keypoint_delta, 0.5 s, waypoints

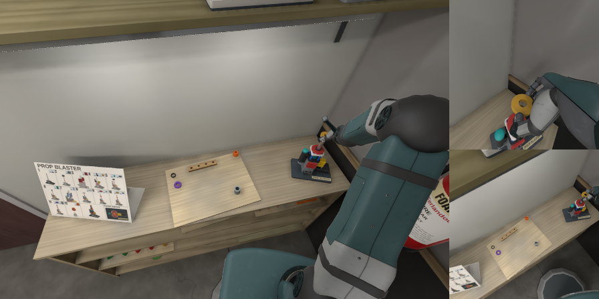R 452 648 593, -25 87 43, 87 2 49, 28, tips 16 18 107, 17 76 107, 6 45 62. Base. Head 11 51. Camera 927, 0 78 63, 100 0 0

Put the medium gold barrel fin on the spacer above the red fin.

R501527503511500503484501488t500504499i501495499m500500500 B500500500
